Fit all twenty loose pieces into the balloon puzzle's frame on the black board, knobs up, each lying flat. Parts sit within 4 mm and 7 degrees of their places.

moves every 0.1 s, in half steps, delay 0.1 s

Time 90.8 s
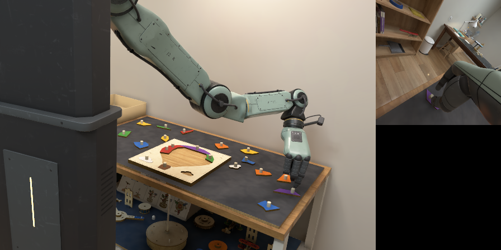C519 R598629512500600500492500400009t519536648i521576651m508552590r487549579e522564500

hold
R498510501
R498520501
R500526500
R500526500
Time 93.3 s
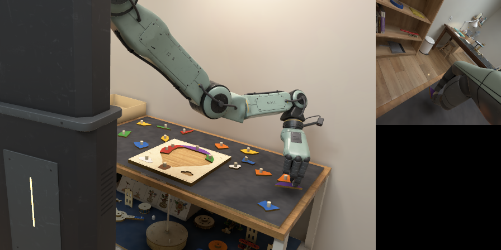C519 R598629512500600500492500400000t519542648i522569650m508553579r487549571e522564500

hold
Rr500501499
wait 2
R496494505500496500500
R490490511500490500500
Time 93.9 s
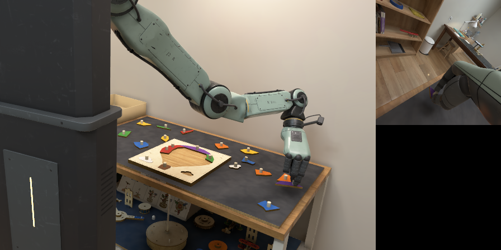C519 R598628512500600500492500400000t519542648i522569650m508554578r487550569e521565500

R475484524500476500500
R460480538500462500500
R449478547499452498500
R444480550499448498500
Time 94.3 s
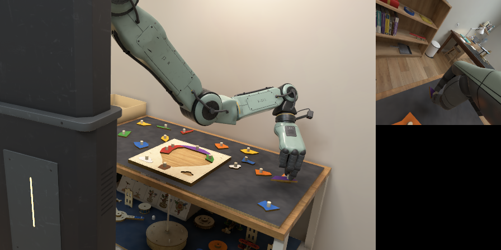C519 R591624518500600500514500401000t519542648i522569650m508554578r487551569e509574500

R440482552500446500500
R434484553500440500500
R426486556500434500500
R417486556500430500500
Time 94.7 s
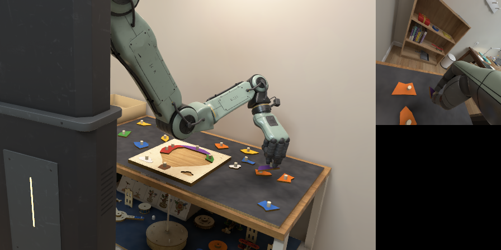C519 R577620530500600500555500417000t519542648i522569650m508554578r487551569e492585496

R411484553500428500500
R410486549501430502500
R410486544501430502500
R410486540501432502500
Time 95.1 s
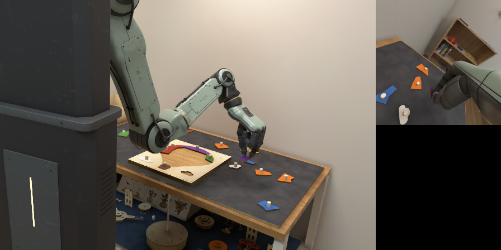C519 R558617541500600500590500457000t519542648i522569650m508554578r487551569e476592487

R409486535501434502500
R409486531501434502500
R409486527501436502500
R410486521501438502500
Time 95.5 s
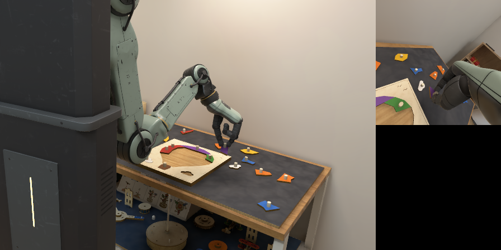C519 R538613548500600499600500506000t519542648i522569650m508554578r487551569e465596476

R410486517501438502500
R409486512501440502500
R412486508501442502500
R414486505501444502500
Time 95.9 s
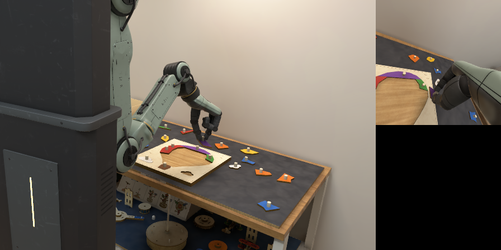C519 R518610550501600499587499550000t519542648i522569650m508554578r487551569e458597466

R416486499502446503500t502506498
R421486496502448503500
R426486493499452503500
R442488493499462503500
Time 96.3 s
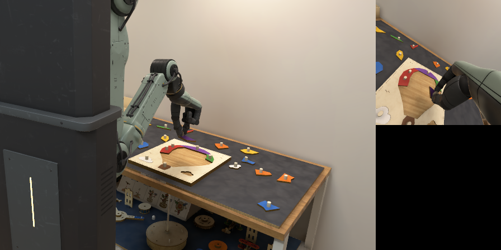C519 R500607550501600500560499580000t520542648i522569650m508554578r487551569e454597457

R459492494501474502500
R476496495499486503500
R490498499499494503500
hold
